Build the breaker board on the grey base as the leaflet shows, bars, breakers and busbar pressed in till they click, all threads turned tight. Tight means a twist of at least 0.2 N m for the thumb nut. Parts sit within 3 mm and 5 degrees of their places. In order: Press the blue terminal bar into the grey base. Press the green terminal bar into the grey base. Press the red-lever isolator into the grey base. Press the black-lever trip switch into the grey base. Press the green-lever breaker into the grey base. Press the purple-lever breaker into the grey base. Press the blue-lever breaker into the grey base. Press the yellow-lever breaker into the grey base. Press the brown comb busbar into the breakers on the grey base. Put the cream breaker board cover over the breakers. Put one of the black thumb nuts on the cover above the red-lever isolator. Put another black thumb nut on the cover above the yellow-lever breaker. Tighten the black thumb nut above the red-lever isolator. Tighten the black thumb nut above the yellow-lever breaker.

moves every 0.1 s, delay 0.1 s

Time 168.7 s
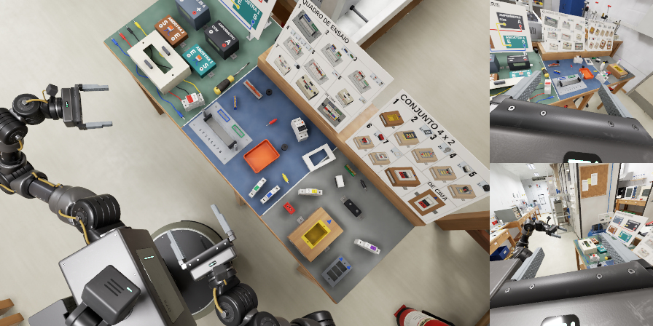C578 R465700259451507587586489550110e545733185 L393745349594529517517500401110e307771299

hold
B505500503
B516500511
B531501523
B545501533
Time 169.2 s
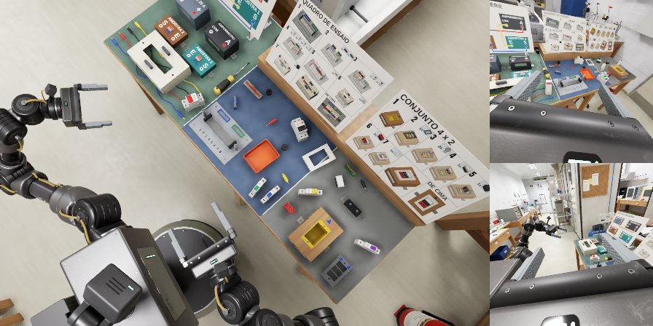C578 R467700261449507586585489551110e547733188 L392745350594528519519501402110e308771299

L504502504 B555502538
B558502539
B555502538
B546501532
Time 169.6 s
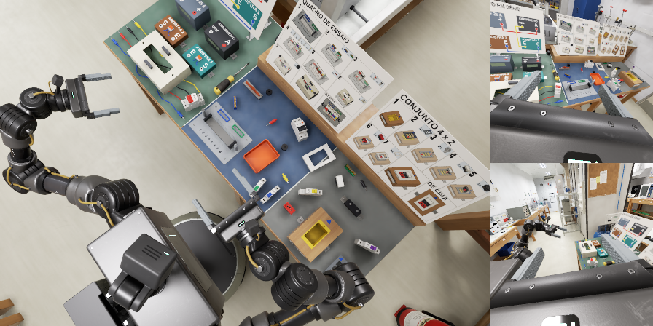C578 R482700284439507579578490562110e570733221 L397745362591529530531500405110e318771300

B534501525
B518500513
B506500509
L498498496 B500500519
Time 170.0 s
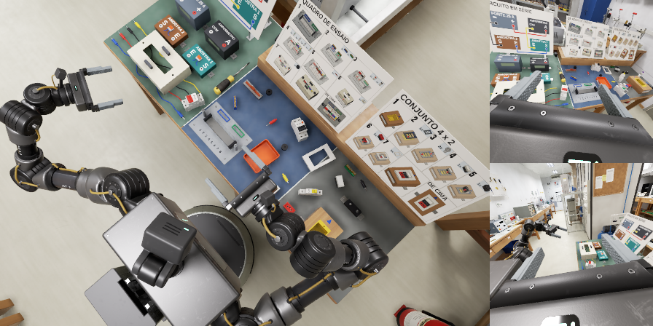C578 R485700293435507576575490566110e577733234 L397745367589529534536500407110e321771300

B499500538
L498500500 B500500554
R499501503 B500500562
R499500502 L499501501 B500500561
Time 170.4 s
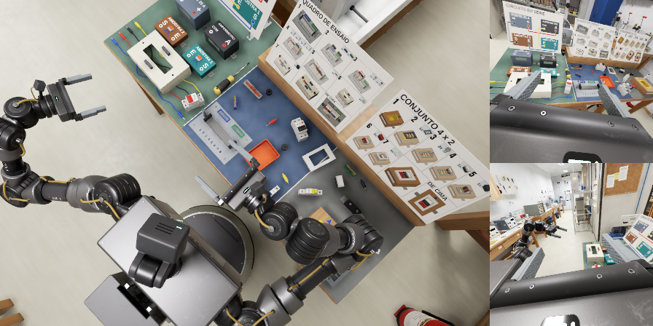C578 R474700297425507566565490575110e574733253 L376745358584529547549500413110e312771282

B500500553
B500500538
B500500519
R503500500 L503499501
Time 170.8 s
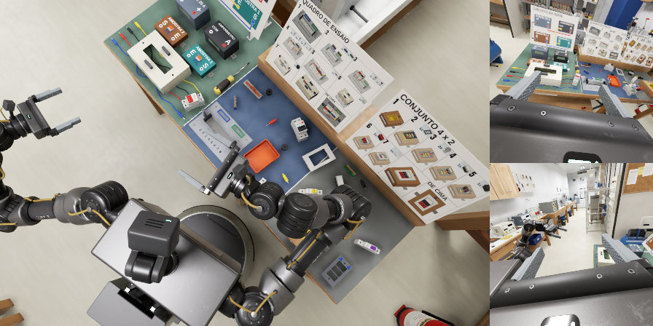C578 R465700300418507556556489582110e569733269 L360745349578529556558500419110e306771267

hold
hold
hold
hold
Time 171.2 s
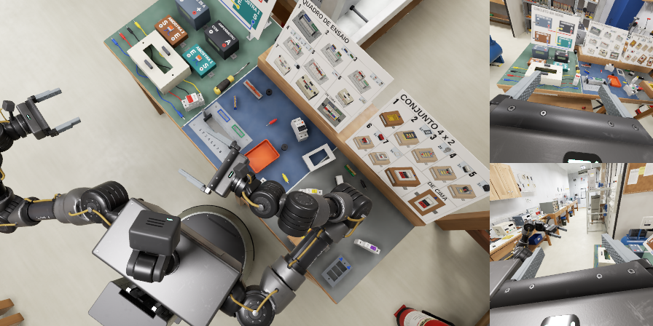C578 R466700301418507557556489582110e569733268 L361745350578529556558500419110e306771267

hold
hold
hold
R500497500 L500497500
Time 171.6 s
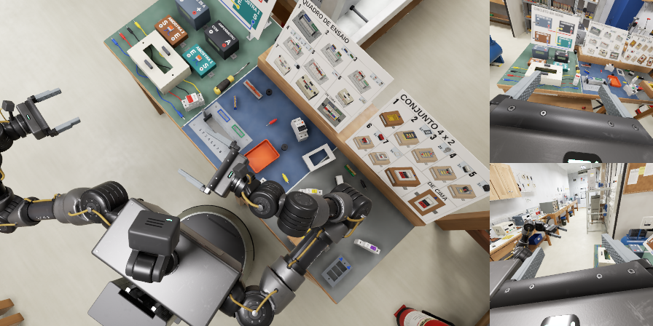C578 R466700301418507557556489582110e569733268 L361745350578529556558500419110e306771267

R500492500e500492500 L500492500e500492500
R500485500e500485500 L500485500e500485500
R500479499e500479500 L500479499e500479500
R501474499e500475500 L500474499e499476501
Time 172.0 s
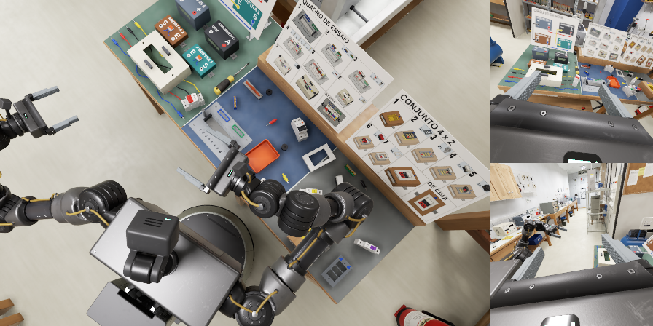C578 R465695301418507557556489582110e569728268 L361740350578529556558500419110e306766268

R500473499e500474500 L500473499e499475501
R500476500e500476500 L501475500e500476501
R500477500e500477500 L500477500e500477500
R500476500e500476500 L500476500e500477500
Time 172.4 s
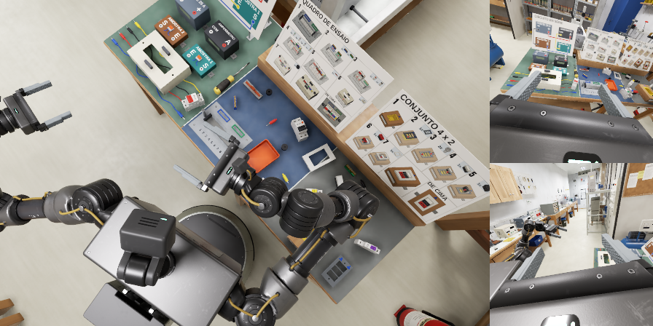C578 R465684301418507557556489582110e569718268 L361729350578529556558500419110e305756268

R500476500e500476500 L500476500e500477500
R500478499e500477500 L501477500e500477500
R500478500e500478500 L500478500e500477500
R501478500e500478500 L500478500e500478499
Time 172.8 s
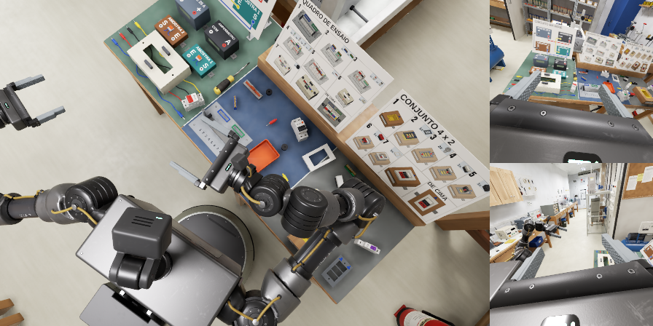C578 R465675301418507557556489582110e569709268 L361720350578529556558500419110e305747268

R501478500e500479500 L500478500e500479499
R500480499e500480500 L500480500e500480500
R500480500e500480500 L500480499e500481500
R500481500e500480500 L500481499e501481500
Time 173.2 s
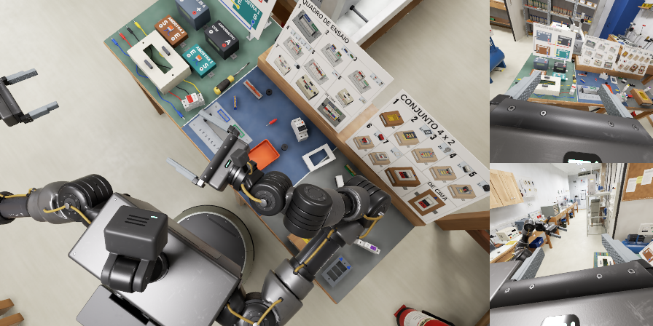C578 R466668301418507557556489582110e569702268 L361713350578529556558500419110e305741268

R500480500e500480500 L501480500e501480499
R500483500e501482500 L501483500e501481498
R500488500e500488500 L500488500e501486498
hold
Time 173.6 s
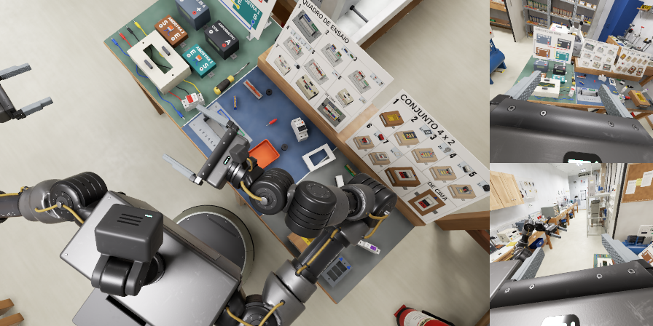C578 R465661301418507557556489582110e569694268 L361706350578529556558500419110e305733268

L500498500
R500499500
hold
hold
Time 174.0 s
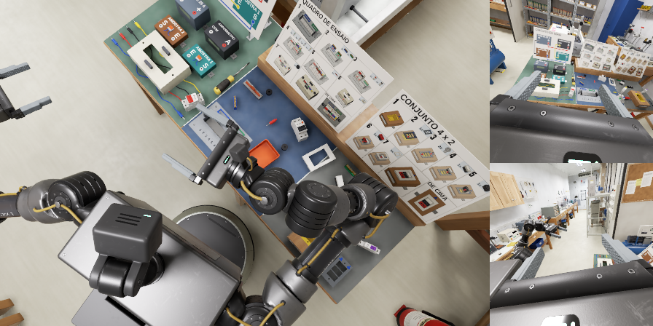C578 R465660301418507557556489582110e569693268 L361705350578529556558500419110e306731267

R501500500
R501504502499501500500
R502511506499502500495
R503520512497504499500
R505530517496506498489
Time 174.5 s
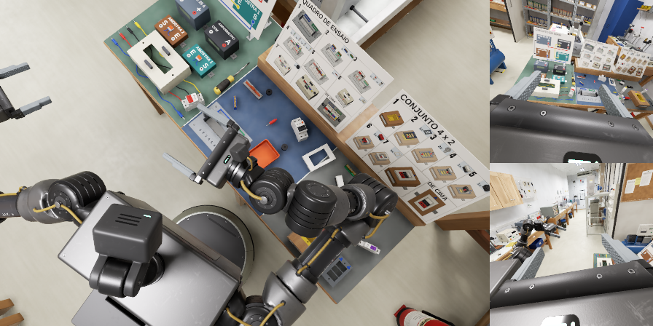C578 R466663302419508558557490581107e569696269 L361705350578529556558500419110e306731267

R506540524494508498500
R507548528494509498494
R508552530493510497500
R509554530493510497494
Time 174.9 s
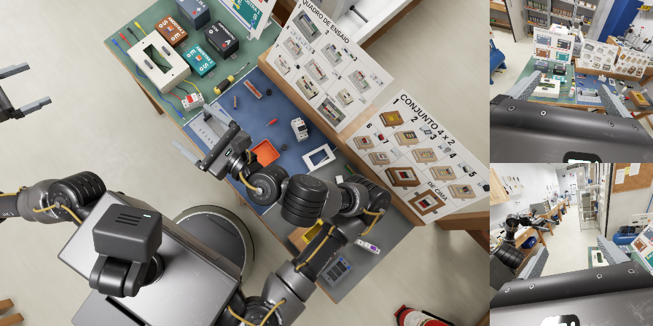C578 R468679312426514565565495575093e568706270 L361705350578529556558500419110e306731267

R509552529493510497500
R508553529493510497494
R509552530493511497500
R508552530493510497494
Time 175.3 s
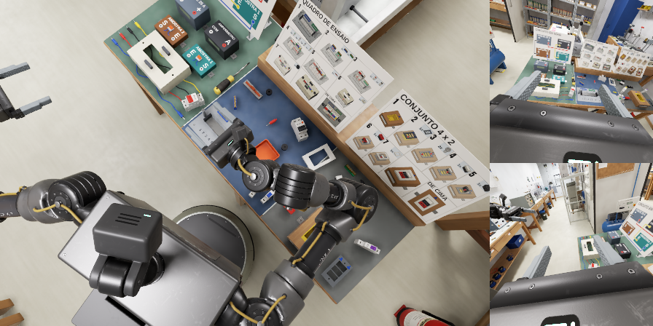C578 R471698322435523572574498567081e566716270 L361705350578529556558500419110e306731267

R509553530493510497500
R508553529493510498495
R509552529493511498500
R509553529493511497494e482537496
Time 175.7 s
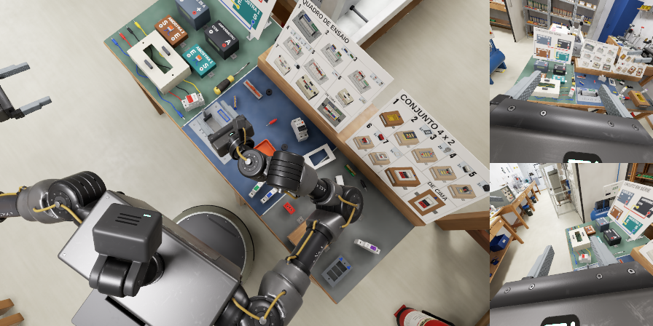C578 R474718334446532578582502557070e562731270 L361705350578529556558500419110e306731267

R509553529493510497500
R509552528493510497494
R509553529493511497500
R509552529494511498494
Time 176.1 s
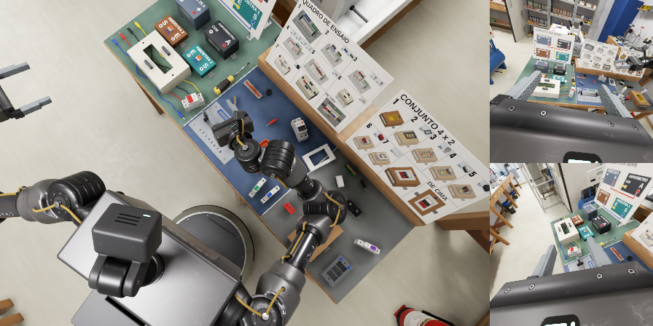C578 R478739346458542580589503545058e555745268 L361705350578529556558500419110e306731267

R509552529494510498500
R509552528493510497494
R509552528493511497500
R509552528494511498494
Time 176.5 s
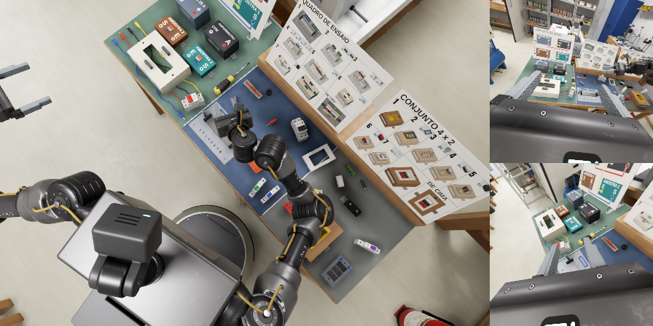C578 R481760357471551581595504532046e548754266 L361705350578529556558500419110e306731267

R509552529494511498500
R510551529494510498494
R509550528494510497500
R509551528494510497496
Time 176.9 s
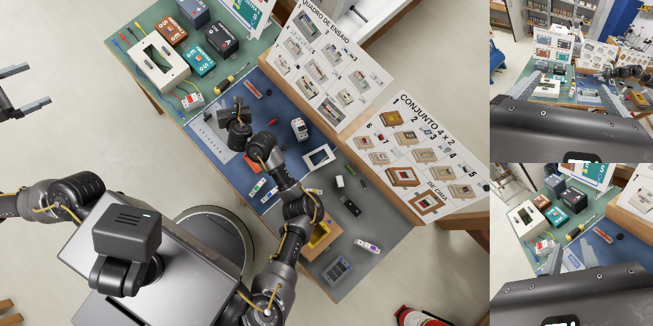C578 R485782368484559579598503518034e541758267 L361705350578529556558500419110e306731267

R508551527494510498500
R507550524495508498500
R504543518498505499500
R502537512
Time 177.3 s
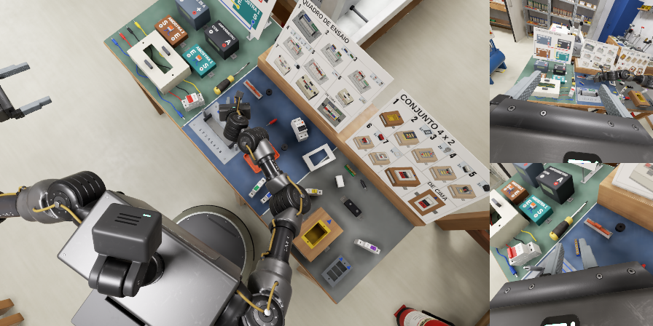C578 R488805379497567574600500505030e528757274 L361705350578529556558500419110e306731267

R501529508
R501521506
R500512504
R500505502500500500500
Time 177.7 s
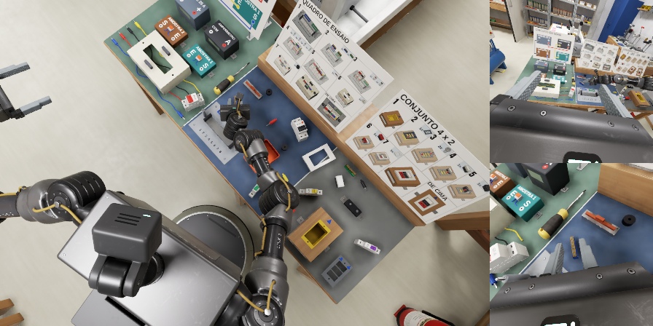C578 R488815382497567574600500503030e523757275 L361705350578529556558500419110e306731267

hold
hold
hold
hold
hold
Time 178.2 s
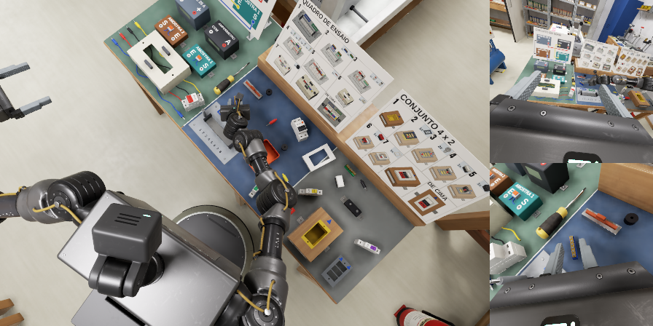C578 R488817383497567574600500504030e522757275 L361705350578529556558500419110e306731267

hold
Re502496503
R500500500e503492505
R500503503
R499509505
R499513506
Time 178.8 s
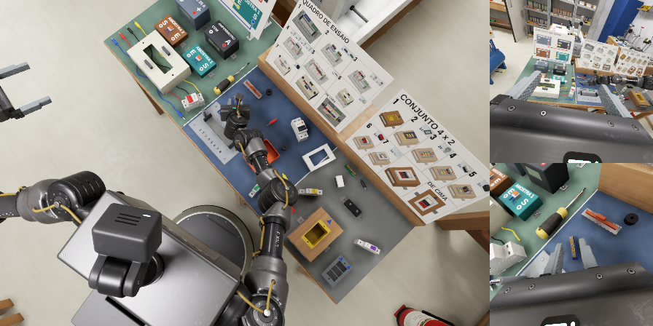C578 R488818383498567574600500503030e521755277 L361705350578529556558500419110e306731267

R499514505
R500515505
R499514505
R500510503
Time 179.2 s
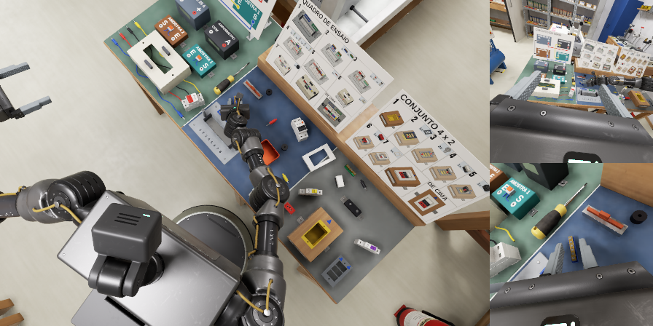C578 R488823386497567574600500504030e513755279 L361705350578529556558500419110e306731267

hold
hold
R501500500500500500470
hold
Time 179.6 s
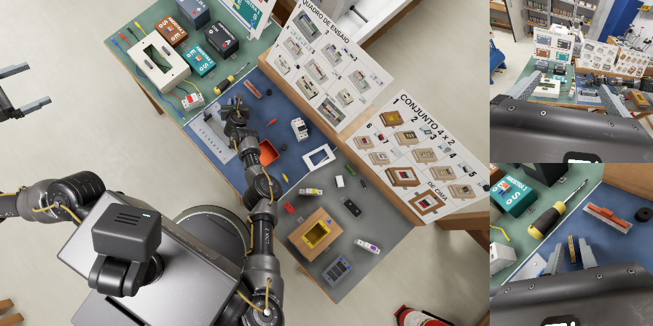C578 R488825386497567574600500504030e511754279 L361705350578529556558500419110e306731267

hold
hold
hold
hold
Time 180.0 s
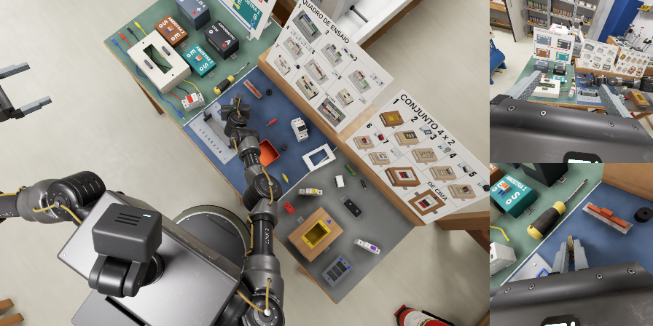C578 R488825386497567574600500504010e511754279 L361705350578529556558500419110e306731267

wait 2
R500487499
R499474499500498500500
R495465495500492500500
R491466490500485501500e538495496
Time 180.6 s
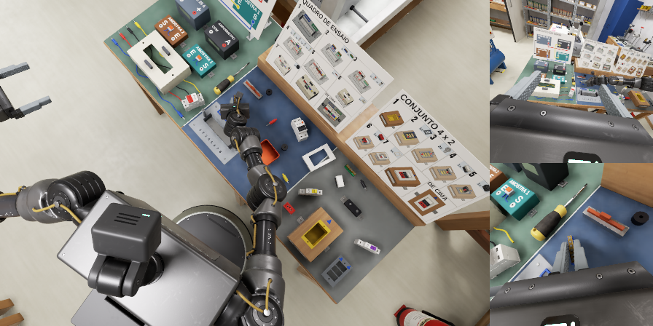C578 R488821386497567574600500504010e516754279 L361705350578529556558500419110e306731267

R486475484500478501500e536495494
R483485481500472500500e529494495
R481494478500470500500
R481499478500470501500
